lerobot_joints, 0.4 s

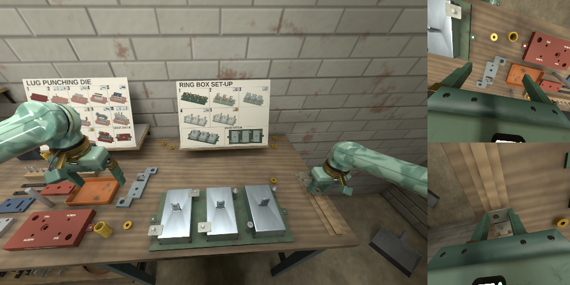R joints 59 68 -72 91 103 -88 50, 439 -438 37, 0 0 -100, 2 100 1, 41. L joints 74 65 -64 117 129 -125 94, 407 319 198, -1 1 -100, -1 100 1, 110. Torso joints 375. Base. Camera 138 -5 570, 75 -4 -65, -5 -100 0
{"right_j1.pos": 59.3, "right_j2.pos": 68.1, "right_j3.pos": -72.3, "right_j4.pos": 91.4, "right_j5.pos": 102.6, "right_j6.pos": -88.4, "right_j7.pos": 50.3, "right_grip.pos": 37, "left_j1.pos": 74.0, "left_j2.pos": 65.3, "left_j3.pos": -64.2, "left_j4.pos": 117.0, "left_j5.pos": 129.0, "left_j6.pos": -124.9, "left_j7.pos": 93.9, "left_grip.pos": 100, "t1.pos": 375.2, "forward.pos": 0.0, "left.pos": 0.0, "turn_left.pos": 0.0}

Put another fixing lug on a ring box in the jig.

{"right_j1.pos": 68.9, "right_j2.pos": 71.4, "right_j3.pos": -70.1, "right_j4.pos": 99.6, "right_j5.pos": 114.1, "right_j6.pos": -104.1, "right_j7.pos": 61.0, "right_grip.pos": 28, "left_j1.pos": 74.0, "left_j2.pos": 65.4, "left_j3.pos": -64.2, "left_j4.pos": 117.0, "left_j5.pos": 128.9, "left_j6.pos": -124.9, "left_j7.pos": 93.8, "left_grip.pos": 100, "t1.pos": 375.3, "forward.pos": 0.0, "left.pos": 0.1, "turn_left.pos": 0.0}
